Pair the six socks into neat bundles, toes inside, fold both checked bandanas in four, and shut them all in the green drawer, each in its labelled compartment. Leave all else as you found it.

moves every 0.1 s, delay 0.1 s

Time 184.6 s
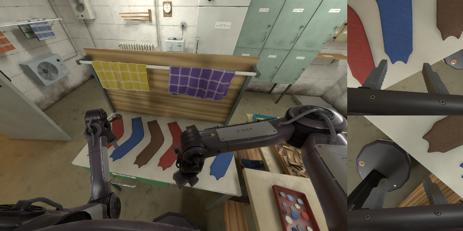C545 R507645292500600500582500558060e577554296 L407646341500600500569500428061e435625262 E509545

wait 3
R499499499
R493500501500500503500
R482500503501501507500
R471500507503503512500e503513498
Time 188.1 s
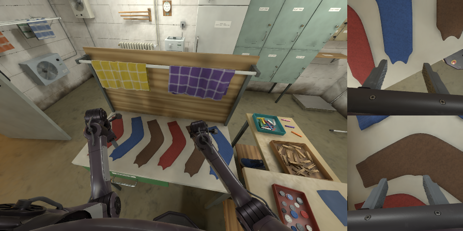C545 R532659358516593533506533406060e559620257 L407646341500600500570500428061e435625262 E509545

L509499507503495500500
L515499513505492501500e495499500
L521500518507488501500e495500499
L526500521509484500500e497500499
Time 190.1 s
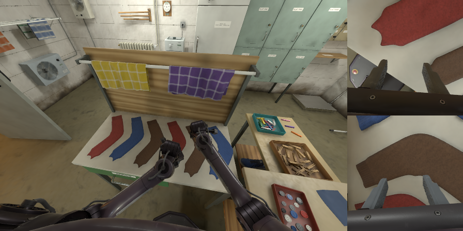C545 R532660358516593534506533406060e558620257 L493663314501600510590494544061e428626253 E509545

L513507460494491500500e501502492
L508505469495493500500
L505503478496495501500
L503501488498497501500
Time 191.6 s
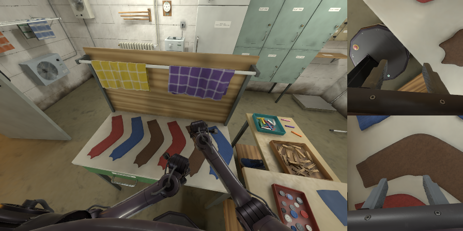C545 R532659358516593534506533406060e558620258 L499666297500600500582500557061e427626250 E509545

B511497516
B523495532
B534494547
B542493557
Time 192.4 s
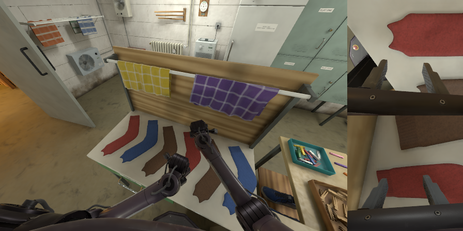C545 R532660358516593533506533406060e558620253 L498666296500600500582500557061e426626248 E509545

B519497528
B508499511
hold
hold
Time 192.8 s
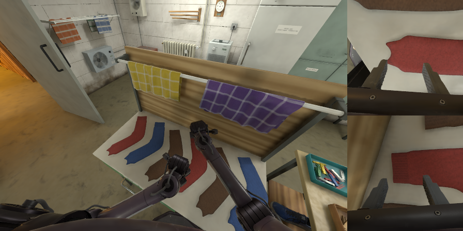C545 R532659357516593533506533406060e559620256 L499666296500600500582500557061e426626248 E509545

hold
hold
hold
hold
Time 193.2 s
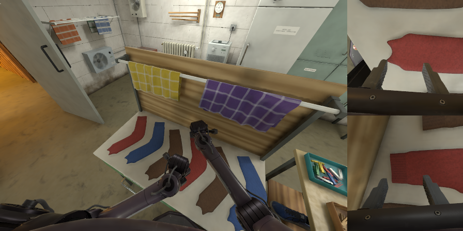C545 R532659358516593534506533406060e558620258 L499666297500600500582500557061e427626250 E509545

hold
hold
hold
R500502500499500501500 L500501500
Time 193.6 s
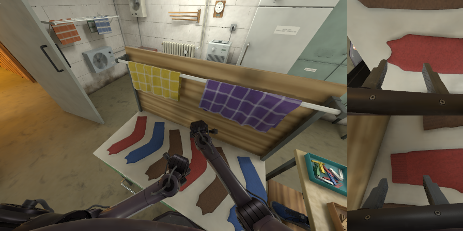C545 R532659358516593534506533406060e558620258 L499666297500600500582500557061e427626250 E509545

R501505502497500502500 L500502500
R501508504494500503500 L501504500
R501511506491500504500 L501506500
R502515508489500505500 L501508501
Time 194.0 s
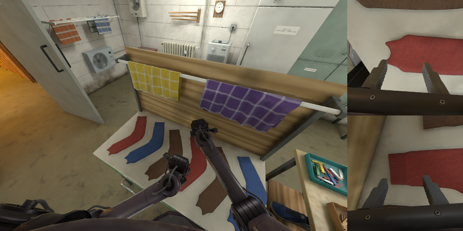C545 R532662360513595527505527404060e555620259 L499668297500600500582500557061e427626249 E509545

R502517508488500506500 L502508502
R501517507489500506500 L502509501
R501516506490500505500 L501509501
R501514504492500504500 L501509500
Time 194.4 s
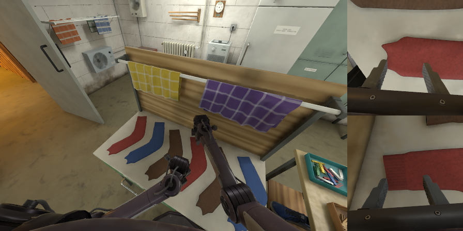C545 R533670363505599510504510401060e546615267 L500672298500600500582500557061e429627247 E509545

R500512502495500503500 L501510499
R500510500497500502500 L500509499
R500508499498500501500 L500508499
R501505498498501501500 L500505499
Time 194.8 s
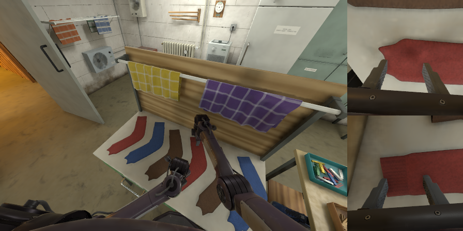C545 R533675365501600502503502400060e544610274 L500675298500600500582500557061e430627245 E509545

R501503499 L500503499
R500501499500500500500
hold
hold
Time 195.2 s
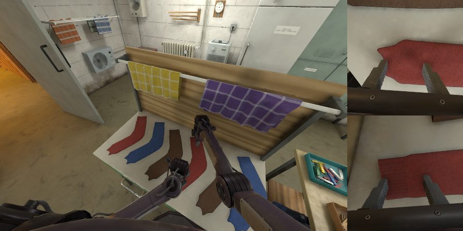C545 R533677365500600500503500400060e543609275 L500677298500600500582500557061e431627244 E509545

hold
L500500499
R500501499 L500501499
L500502499
R500500499 L500503500
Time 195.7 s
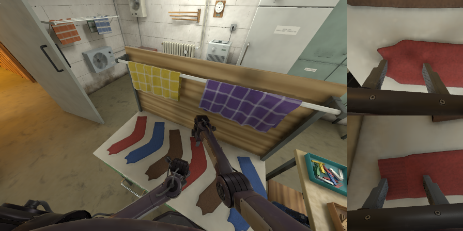C545 R533678365500600500503500400060e543609275 L500678298500600500582500557061e431627244 E509545

L500503499
R500500499 L500502499
R500501499 L500502499
L500503499
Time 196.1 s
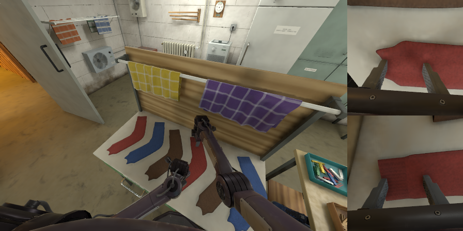C545 R533678365500600500503500400060e543609275 L500679298500600500582500557061e432627243 E509545

hold
hold
R500500499
R500501499
hold
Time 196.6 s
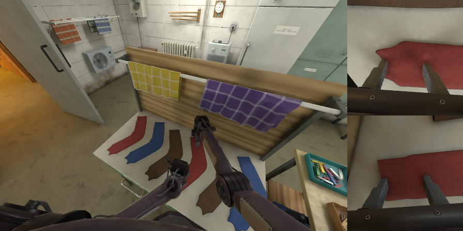C545 R533679365500600500503500400060e543608276 L500679298500600500582500557060e432627243 E509545

R501500499
R501501499
L500503499
hold
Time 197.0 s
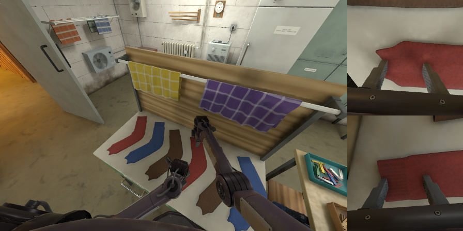C545 R533679365500600500503500400060e543608276 L500679298500600500582500557060e432627243 E509545

R500501499
L500502499
hold
hold
R500501499500500500493 L500502499500500500493
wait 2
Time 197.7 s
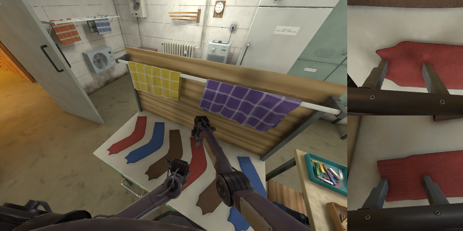C545 R533679365500600500503500400060e543608276 L500679299501600500582499557060e432627243 E509545

R500502499500500500504 L500502499500500501504
R500502498500500500504
R501501498500500500504 L499503499500500500493
hold
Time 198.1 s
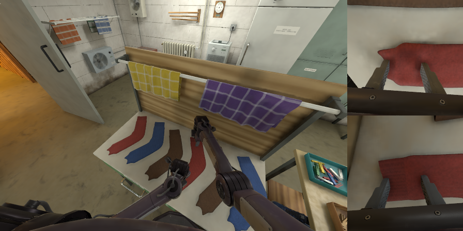C545 R533679365500600500503500400053e543608276 L500679299500600501582500557054e432627244 E509545

hold
R500502498500500500493 L499502499499500501493
L499503499499500501493
R500502498500500500493 L499503499500500501493
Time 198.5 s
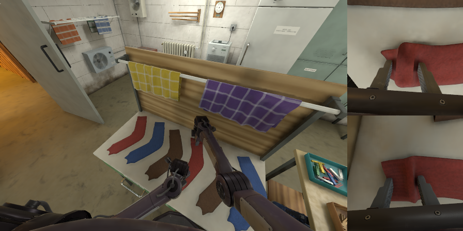C545 R533679365500600501503501400041e543608276 L500679299500600500582500557044e432627244 E509545

L499503498500500501493
R500501499500500500493 L499503498500500500493
L498503498500500500493
R500502498500500500493 L498503498499500501493
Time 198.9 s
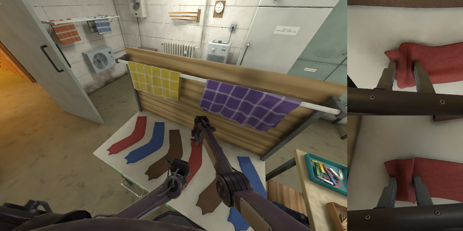C545 R533679365500600501503501400029e543608276 L500679299500600501582499557031e432627244 E509545

L499503499499500501493
R501501499499500500493 L499503499
L498503498500501501493
R500502499500500500494
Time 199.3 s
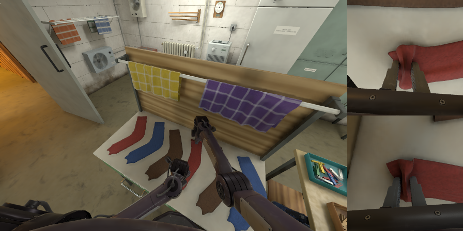C545 R533679365500600500503500400015e543608276 L500679299500600500582499557021e432627244 E509545

L499504498499500501494
R500502498500500500497
L498503498500500500497
R501502499500500500497
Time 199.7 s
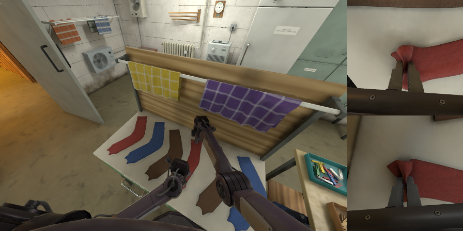C545 R533679365500600500503500400005e543608276 L500679299500600500582500557008e432627244 E509545

L498504497499500501500
hold
L498503498499500501497
hold
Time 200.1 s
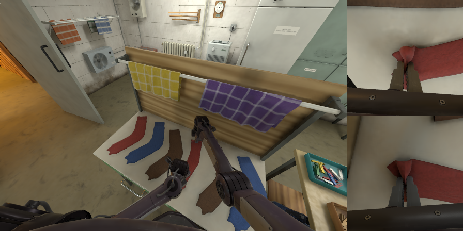C545 R533679365500600500503500400004e543608276 L500679299501600501582499557005e432627243 E509545

R501502499500500500504
L498504497499500501504
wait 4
L498503498
hold
hold
L498504497500500501500
hold
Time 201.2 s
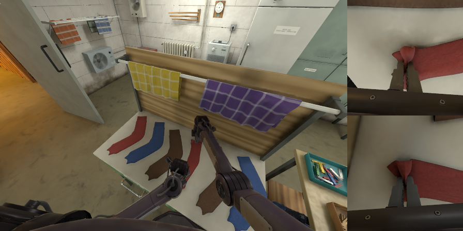C545 R533679365499600500503500400004e543608277 L500679299501600500582499557005e432627243 E509545

hold
hold
R500501497501500499500 L499502498
R500498495502500498500 L500499498
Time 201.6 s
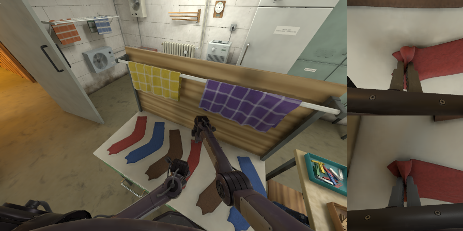C545 R533679365500600500503500400004e543608277 L500679299501600501582499557005e432627243 E509545

R500493492504500498500 L502494498500500500500
R500488490505500497500 L503489498501500500500
R499484488506500496500 L503484497502500500500
R498481488508500496500 L503482497502500499500
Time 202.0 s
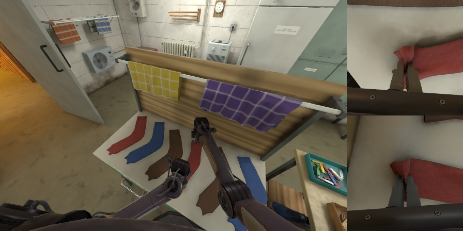C545 R533676361503600506503506400004e544613270 L501676298500600502582499557005e431627245 E509545

R497480488508500496500 L502480497502500498500
R497480489508500496500 L501479496503500498500
R497479491508500496500 L499479495504500499500
R497478492509500496500 L498479495504500498500
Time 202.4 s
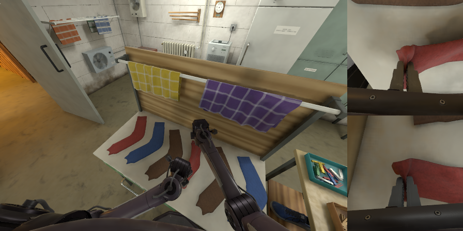C545 R532667357509598518504518402004e549619261 L502667297503600506582494557005e427626249 E509545

R497478492509500495500 L498478495503500498500
R497479491508500495500 L499478494503500498500
R497480493508500496500 L499481495504500499500
R498483494507500497500 L499484496503500499500
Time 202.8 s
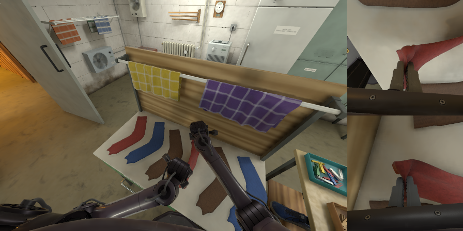C545 R531659354515594529505529404004e558621256 L501659295505599511582489556005e421624254 E509545

R498488495505500498500 L499488497502500499500
R499493496503500499500 L500492497501500499500
R499496498
hold
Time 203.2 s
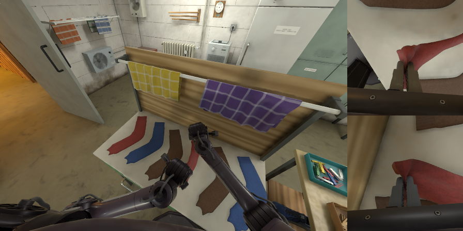C545 R530653352518591537507536407004e564620256 L501653294507599514582486556005e419623257 E509545

hold
hold
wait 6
B500501500
B502506500
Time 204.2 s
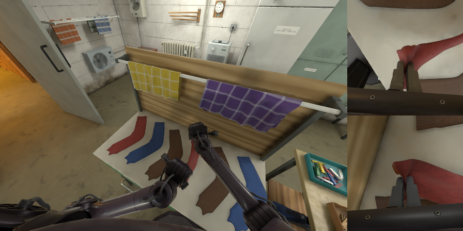C545 R530653352518591537506536407004e564620256 L501653294507599514582486556005e419623257 E509545

B506515500
B510524500
B513533500
B515540501
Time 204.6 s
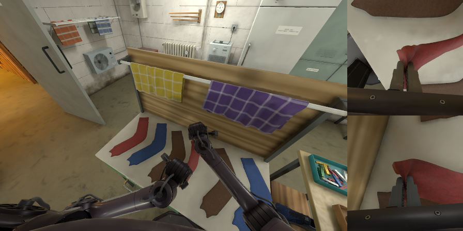C544 R529653353518591537506536407004e564620256 L500653295506599514582486556005e419623257 E509545

B518546501
R500499498 L499499498 B520552500
B522556500
B523560500
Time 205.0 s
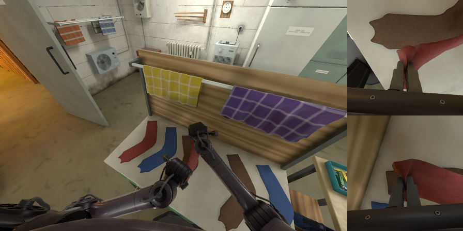C545 R530653352518591537506536407004e566620254 L501653294507599514582486556005e421623256 E509545

B524562501
B524564500
B524564500
B524562500
